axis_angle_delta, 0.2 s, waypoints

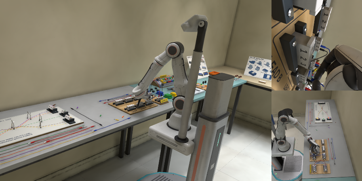R 471 -176 74, -18 -92 -36, 98 -19 0, 0, tips 24 54 155, 26 76 157, 9 64 89, -14 61 79, -31 60 72. Base. Camera -763 1511 785, 61 -73 -31, -74 -66 12

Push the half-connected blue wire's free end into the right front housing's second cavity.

position: 0.0 0.0 0.0; rotation: 0.92 -0.32 -0.21 0.1; thumb: 0.1 0.6 -0.3; index: 0.1 -0.6 -0.3; middle: 0.0 -0.1 0.0; ring: 0.0 0.0 0.0; little: 0.0 0.0 -0.1
base: 0.0 0.0 0.0
